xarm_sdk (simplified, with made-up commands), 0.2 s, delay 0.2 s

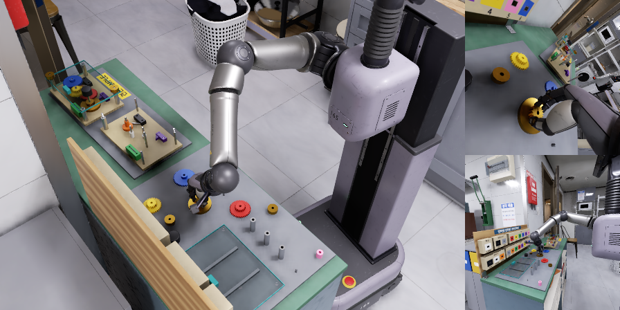R 518 -66 28, 0 0 -100, 9 -100 0, 15, tips 13 25 104, 20 52 105, 5 54 105, -8 34 53. Base. Camera 845 648 1054, -35 -58 -74, -85 52 0
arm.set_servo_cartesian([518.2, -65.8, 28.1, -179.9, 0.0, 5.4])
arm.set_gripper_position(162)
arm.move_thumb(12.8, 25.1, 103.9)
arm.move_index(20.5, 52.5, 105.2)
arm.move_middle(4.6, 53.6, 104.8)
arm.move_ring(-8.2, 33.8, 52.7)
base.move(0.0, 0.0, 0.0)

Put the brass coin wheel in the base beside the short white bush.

arm.set_servo_cartesian([518.8, -68.3, 68.8, -179.9, 0.1, 5.9])
arm.set_gripper_position(2)
arm.move_thumb(14.7, 43.3, 97.7)
arm.move_index(18.5, 42.5, 102.2)
arm.move_middle(4.5, 45.4, 101.5)
arm.move_ring(-8.2, 33.8, 49.7)
base.move(0.0, -0.1, 0.0)
